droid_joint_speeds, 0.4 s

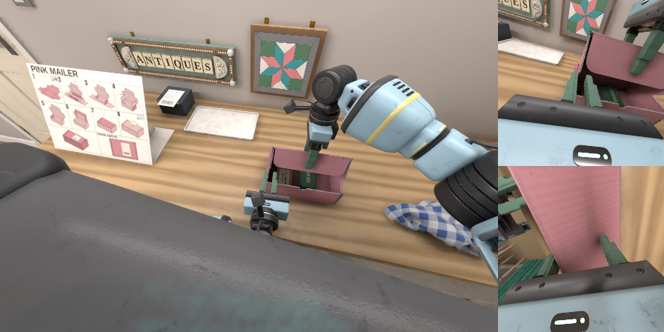R joints 92 9 -78 67 82 -100 -40, 515 -35 139, -17 -1 -99, 98 12 -17, 69. L joints 39 19 -78 113 -58 -90 83, 430 57 110, 99 14 -9, 14 -99 2, 14. Torso joints 484. Base. Head 18 54. Camera 126 23 576, 56 18 -81, 31 -95 0

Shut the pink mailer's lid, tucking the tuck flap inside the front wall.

[0.00, 0.00, 0.00, 0.00, 0.00, 0.00, 0.00, 0.38, -0.08, -0.01, -0.09, 0.10, -0.12, -0.12, -0.05, 0.87, 0.000, 0.000, 0.000, 0.000, 0.00, 0.00]
